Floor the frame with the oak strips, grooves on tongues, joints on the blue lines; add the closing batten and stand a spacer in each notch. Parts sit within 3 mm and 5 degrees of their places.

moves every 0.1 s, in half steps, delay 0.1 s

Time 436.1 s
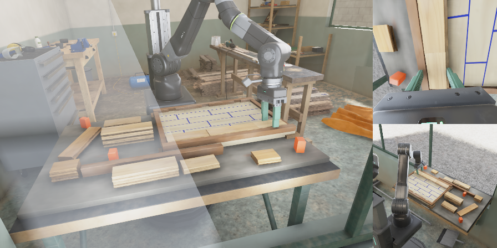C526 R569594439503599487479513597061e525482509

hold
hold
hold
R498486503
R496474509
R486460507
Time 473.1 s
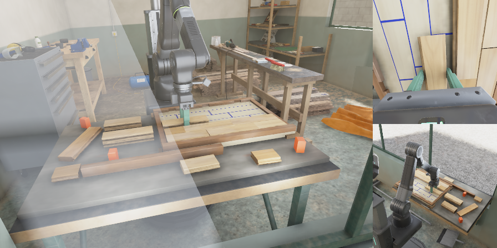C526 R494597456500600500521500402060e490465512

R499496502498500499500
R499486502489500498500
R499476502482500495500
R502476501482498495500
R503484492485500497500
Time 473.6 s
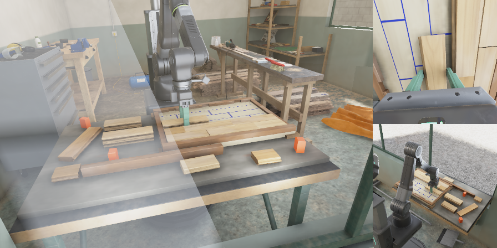C526 R494595456502600493521493402059e488463516

R506494473491500499500
R506500461
R507502464
R505500477
hold
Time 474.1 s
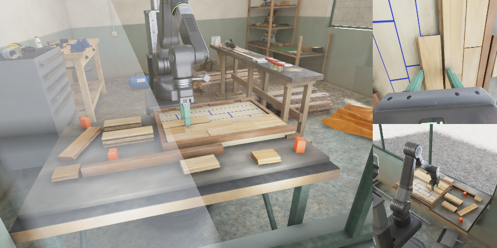C526 R495593449503599486521486403060e488464515

R501498496
hold
hold
R499488504
R496476509
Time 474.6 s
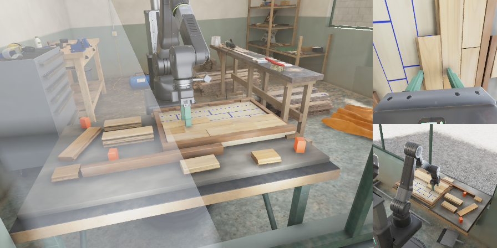C526 R496594448503599487521487403060e489464514

R486464507
R472460499500500500513
R443466489503500499500
R414476482504500501500
R399488479508500503500
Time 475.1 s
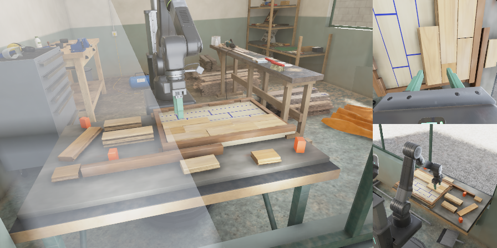C526 R487585448503599488521487403069e484461520

R398496481512500503500
R398500481512500503500
R398502481512500503500
R398504481509500504500
R402506479508502503500
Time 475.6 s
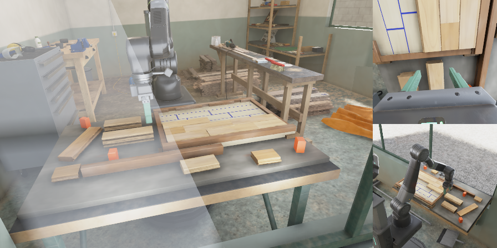C526 R460585442501600498521498402072e474464512

R418508482
R440510489
R467504495
hold
hold
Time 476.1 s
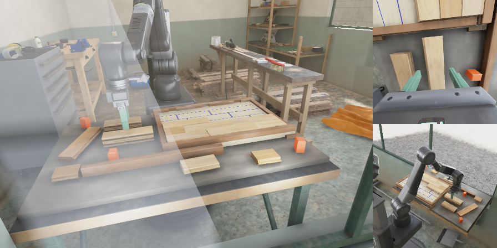C526 R443586438501600500521500402072e466468505

hold
hold
R503524502
R503546502499498502500
R503552502
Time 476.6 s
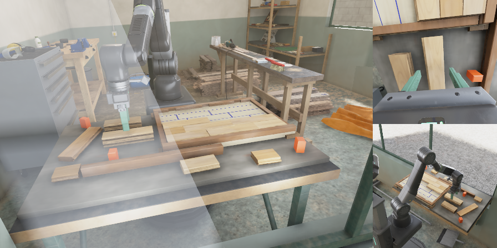C526 R444590438500600500521500402072e466468504

R501540503
R501526503
R501514503
hold
hold
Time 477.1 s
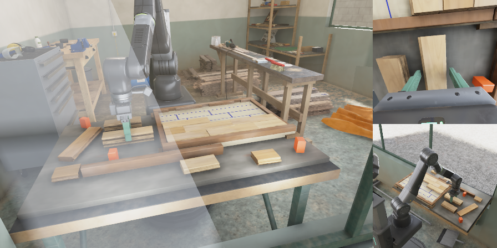C526 R444598438500600500522500402072e465472498

R502498501500500500460
R502498501500500500460
R499498502500500500460
hold
R501500503500500500460
R502500501500500500490
R502496501500500500490
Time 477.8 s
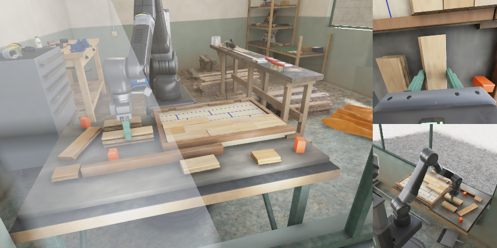C526 R444598438500600500522500402055e465472498

R502474501500500500490
R507452504
R537444512
R573452524
R597470530
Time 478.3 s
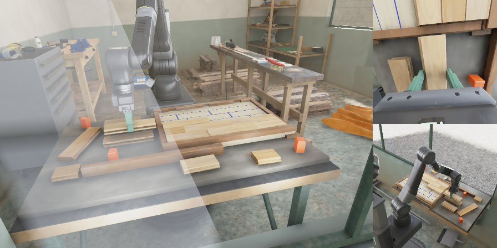C526 R449589440500600500521500402055e467468504

R603488532
R606496531
R605498533
R605498533
R605498533
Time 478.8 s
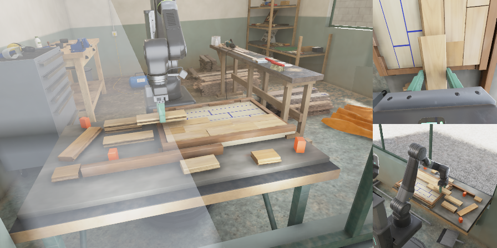C526 R476587448499600500521500402055e479463513

R605498533
R605498533
R605498533
R606498531
R605500533
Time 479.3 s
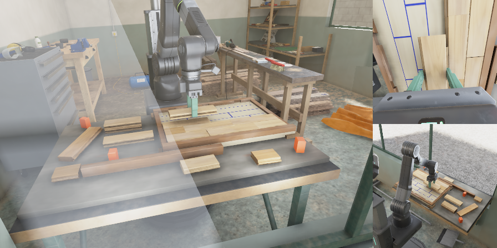C526 R504587456499600500522500402055e490462519

R603500532
R603504532
R600508530
R585512524
R562512519
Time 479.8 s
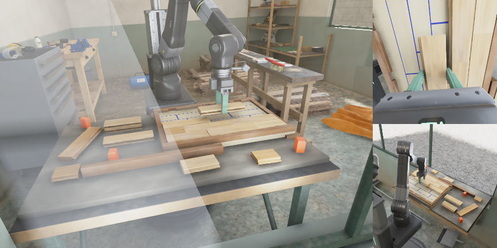C526 R532588464499600500522500402055e502464523

R531508511
hold
hold
hold
hold
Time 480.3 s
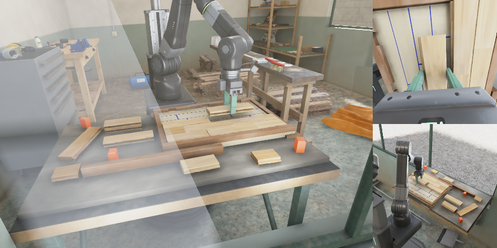C526 R538590466500600500522500402055e507465523

hold
hold
R497498501
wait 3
R497510501
R497522501498500499500
R496528499
R494524501
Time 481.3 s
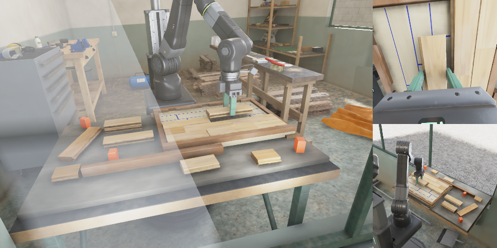C526 R537593465500600500522500402055e508466521

R494518501
R496512502500500500510
R497504501500500500504
hold
hold
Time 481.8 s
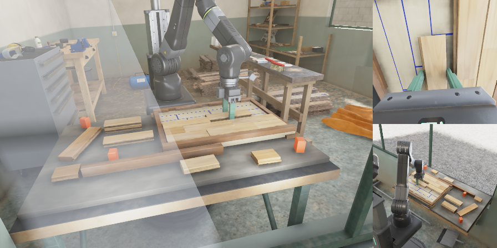C526 R537597465500600500522500402055e509468519

R499498502
hold
R499498502498500499500
R499486502489500498500
R499476502482500495500
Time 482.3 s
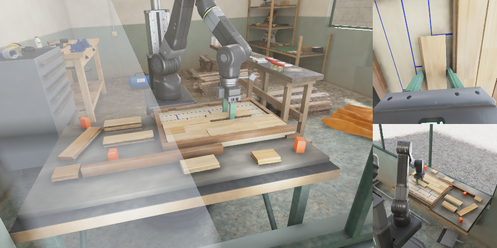C526 R537597465500600499521499402059e509468519

R500476500480500494500
R500486493485500497500
R503496473
R507500459
R505502463
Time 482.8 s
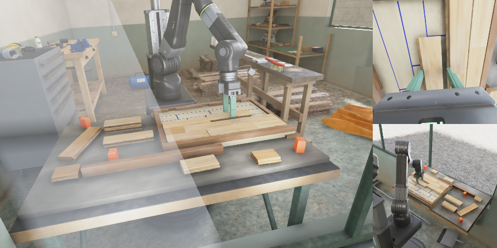C526 R538593462503599487521486403060e507465524

R504500476498500499500
hold
hold
R499488504
R497476508
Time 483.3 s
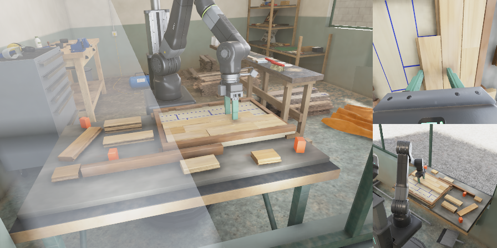C526 R538593458503599487521486403060e508467521

R499466497
R506462476500502500513
R516470443503502499500
R520482418504502501500
R522494404509502501500
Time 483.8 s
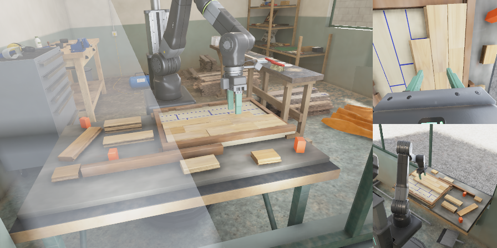C526 R541586450503599487520487403059e506466521

R524498406511502502500
R524498406512504503500
R524498406512504503500
R524500406509502501500
R524502406504502501500
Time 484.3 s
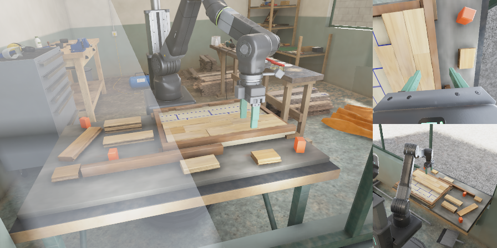C526 R547585424500600498518498402072e513480502

R524506406503502499500
R523514407500502500500
R519522424498502499500
R513522447
R505512474
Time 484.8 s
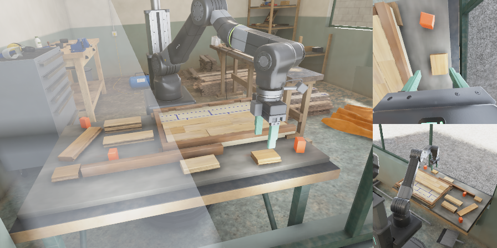C526 R553589401500600500516500401072e520501485

R502504494
R499498502
hold
R499502502
R500524500
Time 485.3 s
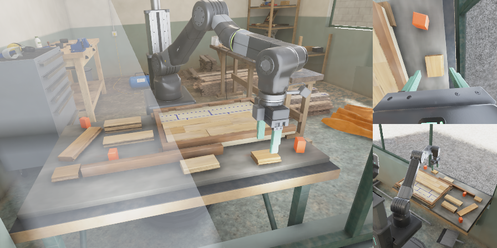C526 R554591399500600500516500401072e521505482

R500546500
R500550500
R500540500500500500500
R499526502
R499514502500500500460
